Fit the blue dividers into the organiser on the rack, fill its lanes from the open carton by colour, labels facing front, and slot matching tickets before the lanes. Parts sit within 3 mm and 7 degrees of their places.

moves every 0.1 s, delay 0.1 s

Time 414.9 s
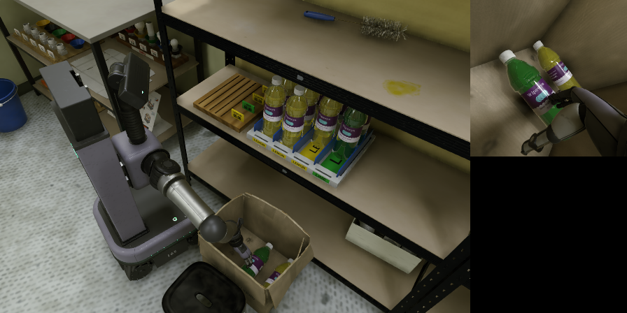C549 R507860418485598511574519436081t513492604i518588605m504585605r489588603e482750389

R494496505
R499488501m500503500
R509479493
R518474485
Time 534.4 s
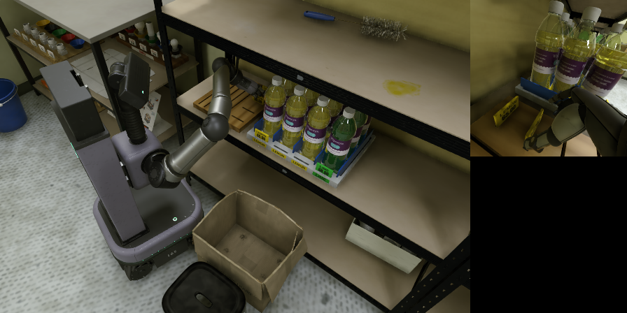C549 R524714528537582544576500436051t513496604i512583605m505537562r492534555e484692450

R504522506
R503519505
R502513503
hold
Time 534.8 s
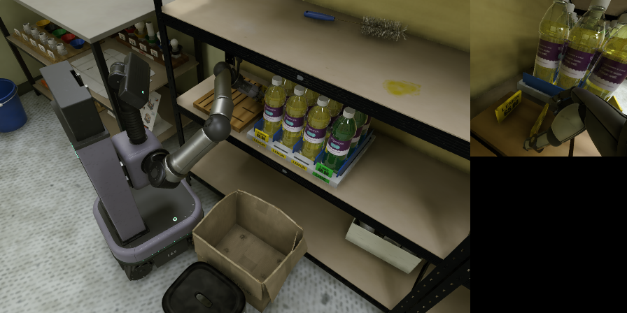C549 R525720529537582544576500436051t513496604i512583605m505537562r492534555e486693451

hold
Rt500506500i500495500
R499499500i500494500
Rt500506500i500494500
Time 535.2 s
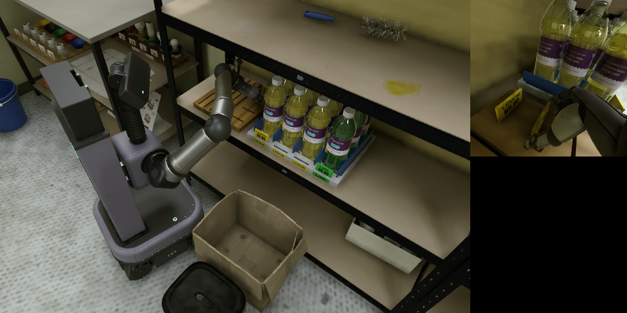C549 R525721529537582544576500436045t513500604i512578605m505537562r492534555e486694451

Rt500502500i500499500
Rt500507501i500494501m500500499r500500499
Rt500503500i500497500m500499500r500499500
Rt500505500i500495500
Rt500507500i501492500m500500497r500500498
R499497500m500500497
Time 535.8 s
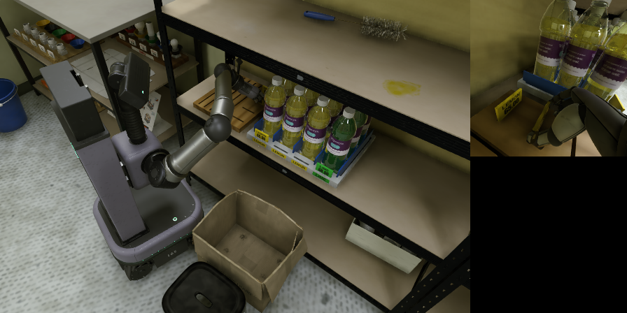C549 R525721529537582544576500436039t513504604i512575605m505536562r492533555e486694451

R499487500t500508500
R498475499m500500497r500500498
R493467493r500500498
R485466483m500500497r500500498
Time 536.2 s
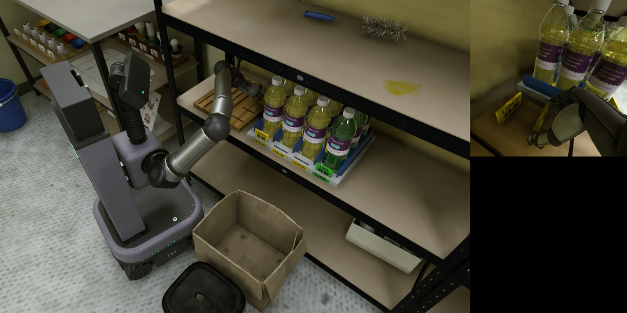C549 R525715529537582544576500435039t513504604i513575605m505537558r492534552e484692451

R474473468
R463481455t501508500i500492500m500500498r500500498
R457487447
R454490443
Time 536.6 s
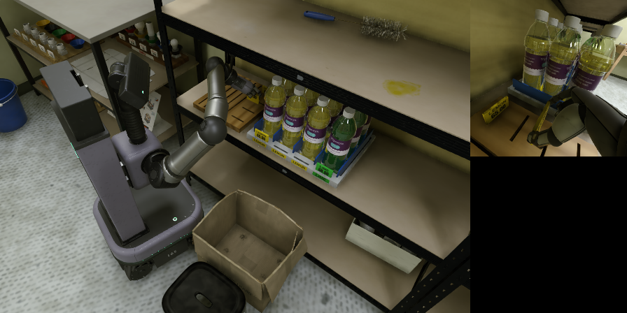C549 R515708517537582544577500436039t513504604i513574605m505537555r492534550e482689439

R455492441m500501499r500501499e494502447
R459493438
R475494435500500501500
R495494433
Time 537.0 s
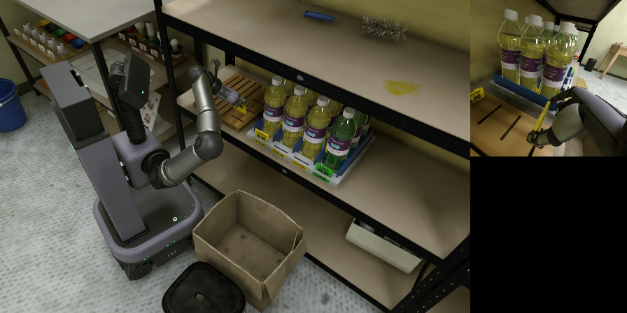C549 R502705497537582544577500436039t513504604i513574605m505537554r492535549e480690422

R519496437501500502500
R537498443
R549500448
R554500450500501501500
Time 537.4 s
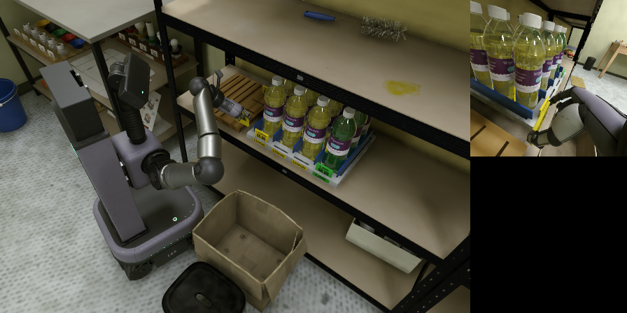C549 R511704478536582545577502436039t513504604i513574605m505537554r492535549e481701406

R556500451500501501500
R556501453
R553508461501500501500
R549516471
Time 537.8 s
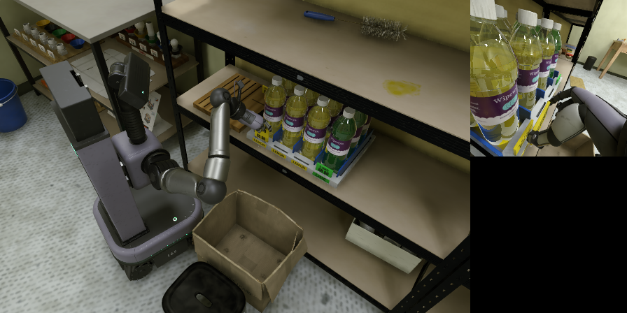C549 R527704464535582546577503436039t513504604i513574605m505537554r492535549e482709399

R542524483
R535527492
R523521498
R512512500
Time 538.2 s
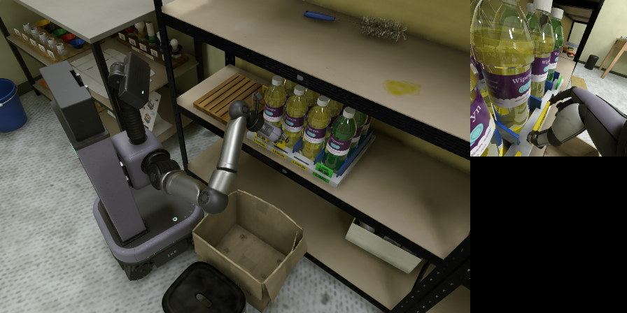C549 R540712458534582546577504436039t513504604i513574605m505537554r492535549e484717395

hold
hold
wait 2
R499501501500500501500
R500503502501500502500
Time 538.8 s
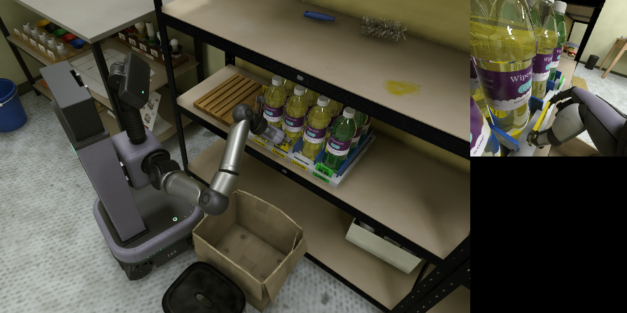C549 R542714458534582546577504436039t513504604i513574605m505537554r492535549e484719395

R500505502
R500505501
hold
R500502500
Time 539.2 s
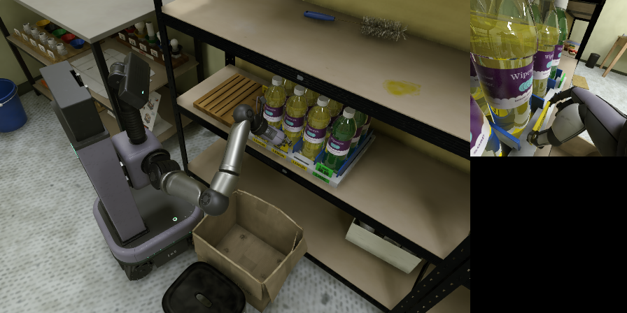C549 R542715459533582547576506436039t513504604i513574605m505537554r492535549e484719395

R501502500
R501501499
R501501499499500499500
R500501500498500498500
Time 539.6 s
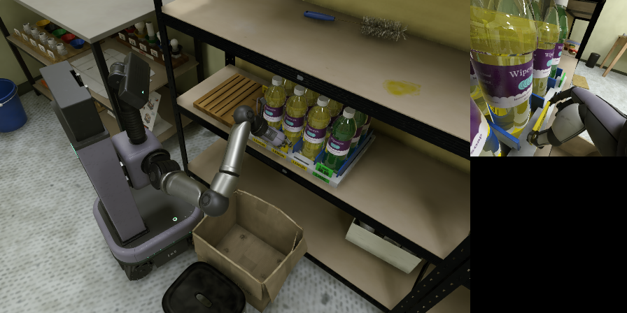C549 R543716458533582547576506436039t513504604i513574605m505537554r492535549e484720394

R499502501497500497500
R498503502497500497500
R498504502497500497500
R498504502498500497500
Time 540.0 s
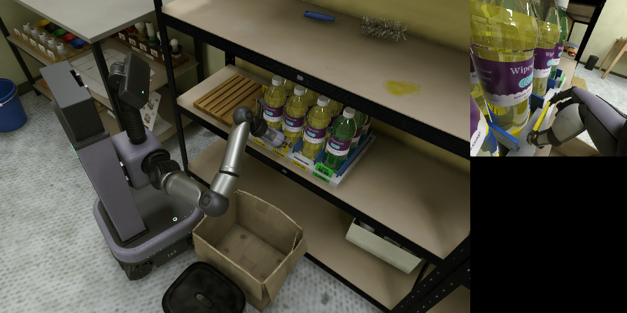C549 R543717458535582544577502436039t513504604i513574605m505537554r492535549e484720394

R498503501
hold
hold
hold
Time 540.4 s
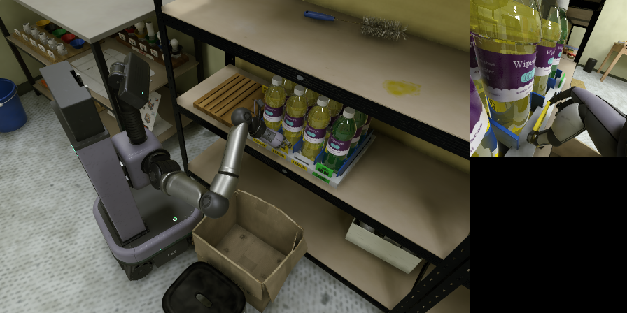C549 R542718459537582543577499436039t513504604i513574605m505537554r492535549e484721394

R500502501499500500500
R500505501498500501500
R501507501497500501500
R501507501497500502500t501506500i500494500r500501499
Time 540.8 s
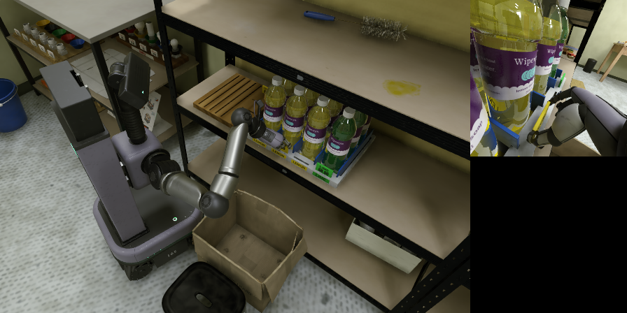C549 R542720459537583542577499436039t513504604i513574605m505537554r492535549e484721394

R500505501t500502500i500498500r500501500
Rt500499500i500501500r500499500
Rt500498500i500502500r500499501
Rt500497500i500503500
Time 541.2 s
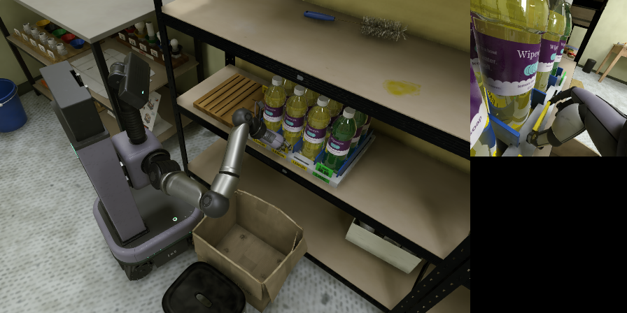C549 R542721459536584541577499436041t513503604i512576605m505537554r492535549e484721394

Rt500496500i500504500
Rt500493500i500507500m500499504r500500503
R500499500m500500505r500499504
Rm500500505r500499505
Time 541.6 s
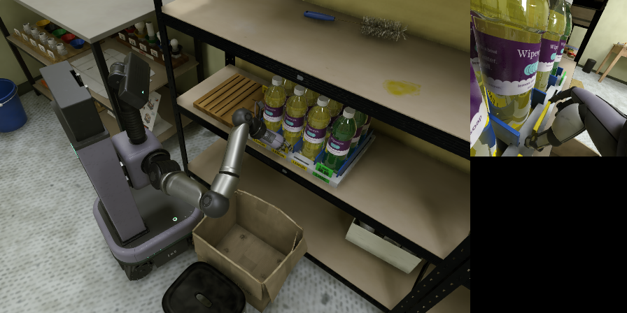C549 R542721459535584541577499436051t513496604i512583605m505537557r492534551e484721394

Rm500500504
R499498500r500500502
R496490497m500500502r500500501
R492480495r500500501
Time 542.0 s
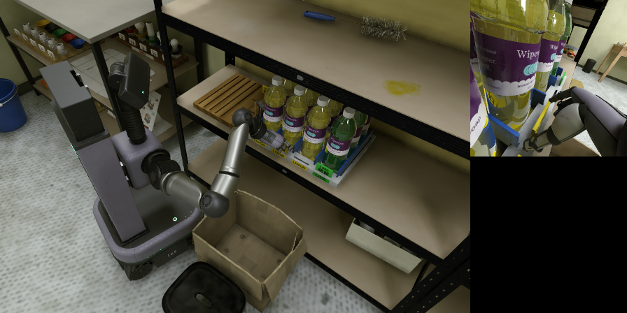C549 R542720458535584541577499436053t513495604i512584605m505537561r492534555e484721394

R481472496m500500501
R470470500
R457476514501500499500
R448484528
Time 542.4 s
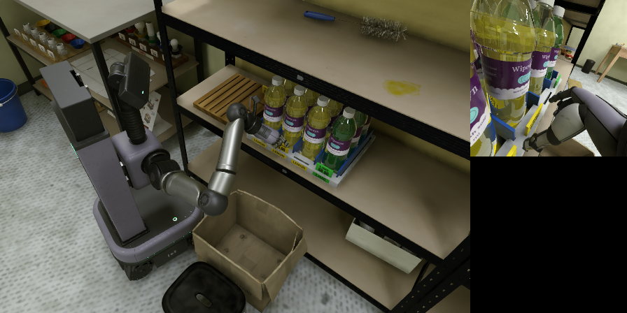C549 R534712458536584541577499436053t513495604i512584605m505537562r492534555e483717395

R443492540e500473517
R441495545501500500500
R442498547501500500500
R444498549t499501500i500499500
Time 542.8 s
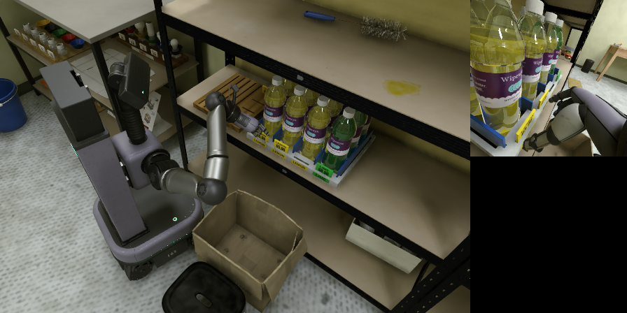C549 R519710470537583542576499436053t513495604i512584605m505537562r492534555e483710399

R453499555501500500500
R465500561501500500500i500499500
R487502566
R507503567501500500500
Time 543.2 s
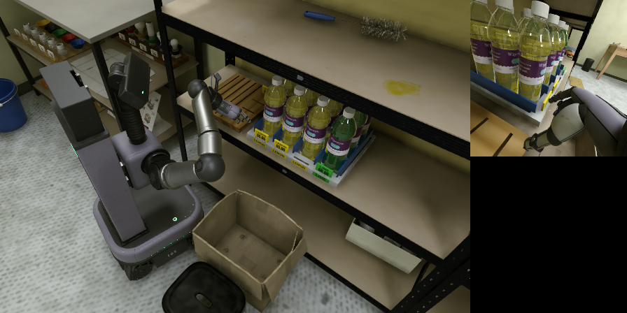C549 R504709490537582543576499435051t512496604i512583605m505537562r492534555e481694415

R525504566
R536505564
R541505563
R544505562
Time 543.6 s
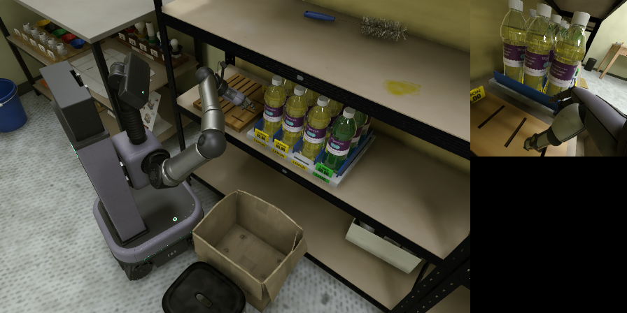C549 R513711511537583543576500435051t512496604i512583605m505537562r492534555e483690434

R544504561
R545504561
R544504561
R542504558
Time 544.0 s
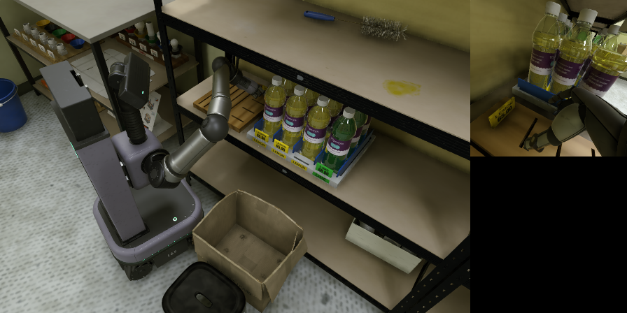C549 R525712528536583543576500435051t512496604i512583605m505537562r492534555e484691448

R531503541
R518501522
hold
hold
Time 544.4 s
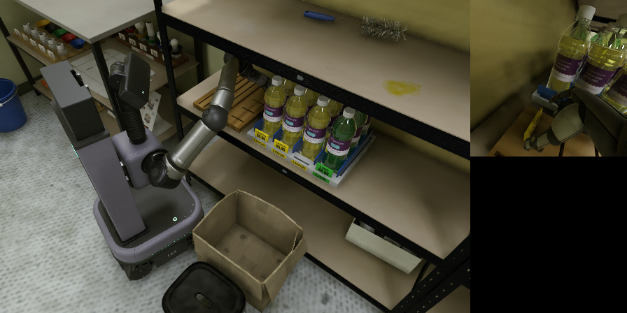C549 R535714541537583543576500435051t512496604i512583605m505537562r492534555e483696466

hold
R500499500
R501504501
R503513504
R505519505
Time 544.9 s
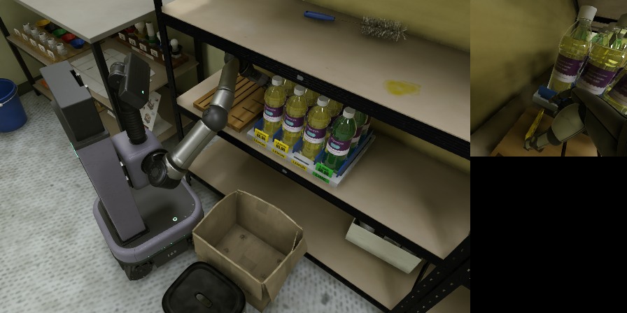C549 R535715541537582543576500435051t512496604i512583605m505537562r492534555e483696466

R504520505501500499500
R503515504
R501509502
R500503501500500500500
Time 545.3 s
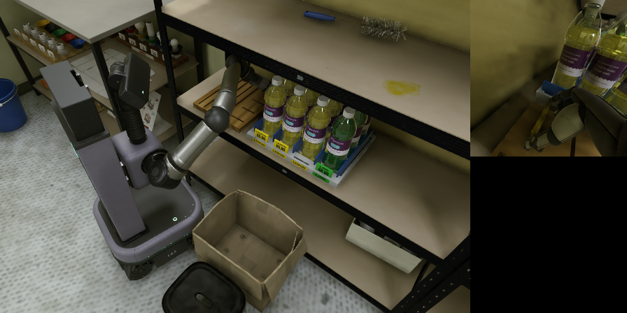C549 R537721543538582544576500435051t512496604i512583605m505537562r492534555e484698466

hold
Rt500505500i500495500
hold
Rt500505500i500495500
Rt500505500i500495500
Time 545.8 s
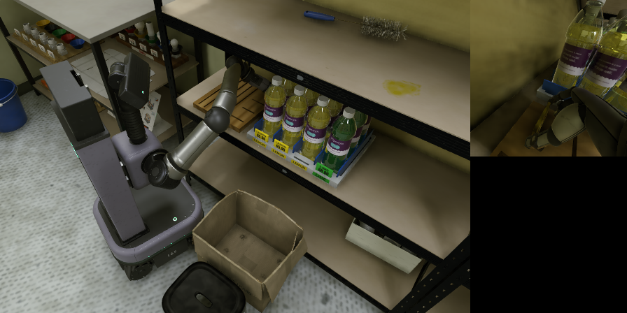C549 R537721543537582544576500435043t512501604i513577605m505537562r492534555e485698467

hold
Rt501508500i501492500m500500497r500500498
hold
Rt501508500i501492500r500500497
R499493500t500508500i500492500m500500497
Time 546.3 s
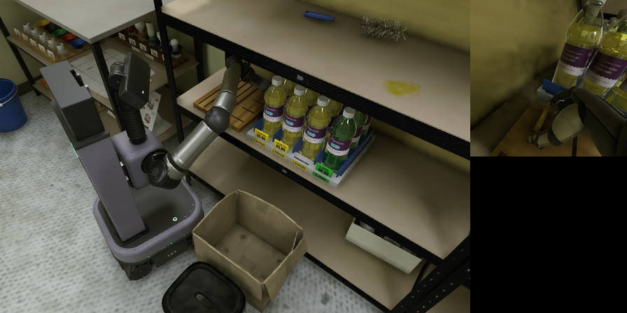C549 R537721543537582544576500435039t513504604i513574605m505537560r492534554e485698467

R499482500r500500498
R496471496m500500497r500500498
R491466490m500500497r500500498
R482469479
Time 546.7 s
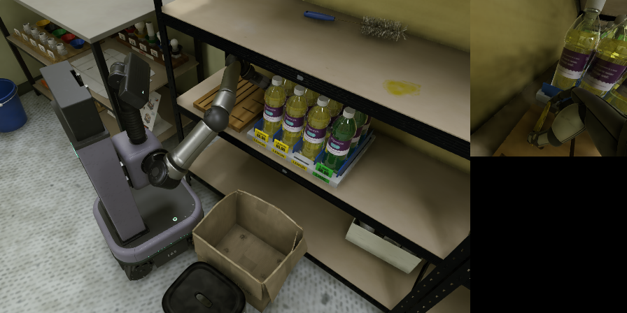C549 R536715542537582544576500435039t512504604i513574605m505537557r492534551e483696467

R471478465r500501498e502484461
R462486454
R457491447
R455493444
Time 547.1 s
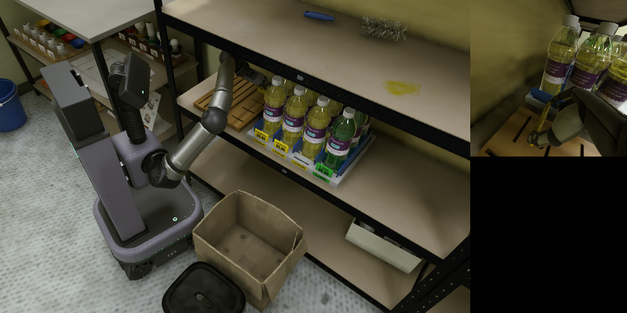C549 R529709534538582544576500435039t512504604i513574605m505537555r492534549e483692457

R454494444m500501499r500501499
R454495444
R454495444
R456495443
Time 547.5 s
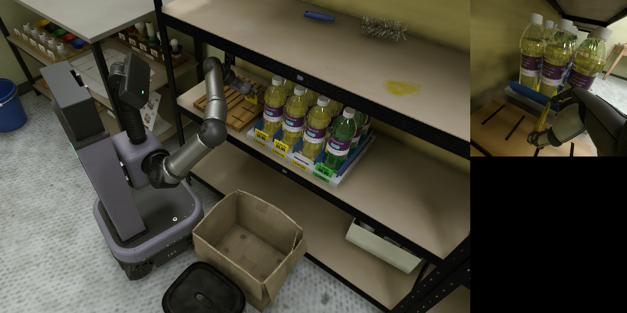C549 R513706514538581544576500436039t512504604i513574605m505538554r492535548e482689435

R461495440
R475495438
R494496437
R516498439500500501500
